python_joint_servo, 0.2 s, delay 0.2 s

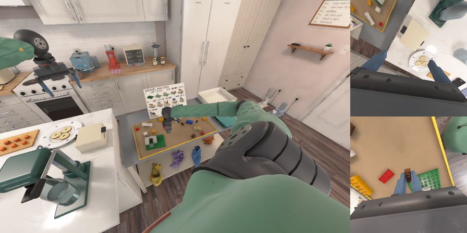R joints 24 66 -48 109 61 -77 -14, 610 -468 84, 0 0 -100, -78 63 0, 14. L joints 97 18 -89 76 -84 95 -122, 899 -35 533, 0 0 -100, 0 100 0, 110. Torso joints 866. Camera 124 -64 849, 52 -51 -69, -70 -71 0
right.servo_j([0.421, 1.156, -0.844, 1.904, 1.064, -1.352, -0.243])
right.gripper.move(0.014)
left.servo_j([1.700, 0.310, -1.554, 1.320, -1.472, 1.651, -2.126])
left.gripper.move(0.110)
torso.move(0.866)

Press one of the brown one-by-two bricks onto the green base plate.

right.servo_j([0.473, 1.049, -0.885, 1.870, 1.015, -1.396, -0.346])
right.gripper.move(0.000)
left.servo_j([1.701, 0.309, -1.554, 1.322, -1.472, 1.651, -2.124])
